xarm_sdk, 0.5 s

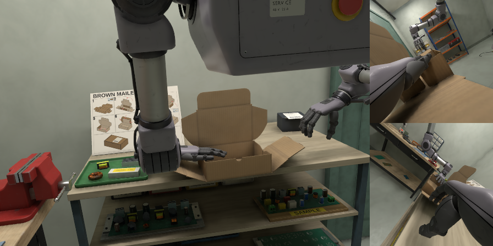R 390 -354 951, 0 25 -97, -1 97 25, 67, tips 16 5 124, 24 86 125, 5 87 125, -14 87 122, -36 87 109. L 416 69 851, -14 -44 -89, 2 90 -44, 29, tips 54 -104 74, 30 -143 97, 5 -153 102, -20 -144 97, -44 -122 85. Base. Camera -448 237 1268, 96 -13 -25, -16 -98 -8
right.set_servo_cartesian([390.0, -354.3, 950.6, 165.6, 0.3, -179.4])
right.set_gripper_position(591)
right.move_thumb(15.6, 5.0, 124.5)
right.move_index(24.1, 86.3, 125.4)
right.move_middle(5.0, 87.2, 125.2)
right.move_ring(-14.4, 87.1, 121.5)
right.move_little(-36.5, 87.2, 109.0)
left.set_servo_cartesian([415.9, 68.7, 850.9, -153.4, -7.0, 175.5])
left.set_gripper_position(255)
left.move_thumb(54.5, -104.1, 74.2)
left.move_index(30.2, -142.7, 97.2)
left.move_middle(5.0, -153.1, 101.8)
left.move_ring(-20.1, -144.5, 97.4)
left.move_little(-44.3, -122.3, 84.8)
base.move(0.0, 0.0, 0.0)

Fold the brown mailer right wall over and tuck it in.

right.set_servo_cartesian([403.1, -350.1, 898.9, 157.1, 0.1, -179.3])
right.set_gripper_position(550)
right.move_thumb(15.3, 8.2, 124.5)
right.move_index(23.8, 85.8, 125.4)
right.move_middle(5.0, 85.4, 125.2)
right.move_ring(-14.7, 86.1, 121.6)
right.move_little(-36.6, 85.6, 109.0)
left.set_servo_cartesian([409.9, 69.7, 841.9, -153.7, -8.0, 175.5])
left.set_gripper_position(278)
left.move_thumb(60.2, -102.1, 74.5)
left.move_index(30.6, -142.7, 97.2)
left.move_middle(5.0, -152.9, 101.5)
left.move_ring(-19.8, -144.5, 97.4)
left.move_little(-43.3, -120.2, 87.1)
base.move(0.1, 0.0, 0.0)
